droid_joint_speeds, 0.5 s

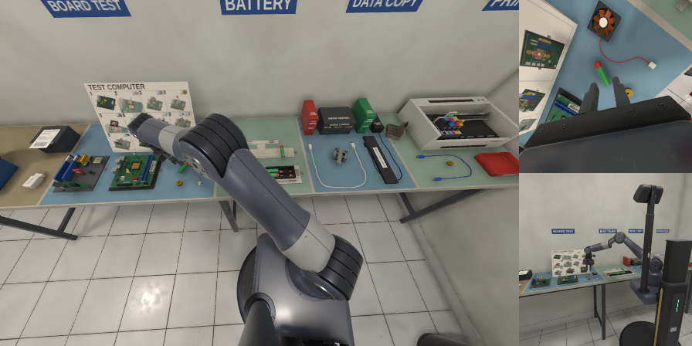R joints -60 60 47 -9 68 96, 406 537 887, 18 1 -98, -53 -84 -11, 28. Torso joints 469. Base. Head 5 58. Camera 9 162 1479, 53 5 -85, 9 -100 0

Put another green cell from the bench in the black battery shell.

[-0.04, 0.15, -0.06, -0.06, -0.14, -0.17, 0.74, 0.000, 0.000, 0.000, 0.000, 0.00, 0.00]
